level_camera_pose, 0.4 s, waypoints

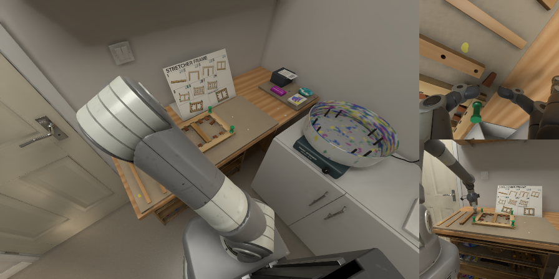R -267 645 540, 0 99 17, -88 -8 46, 32, tips 0 -29 158, 30 125 157, 0 26 160, -30 125 157. Camera 691, 0 78 63, 100 0 0
R433661385500599517412492546032t500500500i500500500m500500500r500500500

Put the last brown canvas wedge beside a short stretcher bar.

R433667385500599517411492545032i500501500r500499500
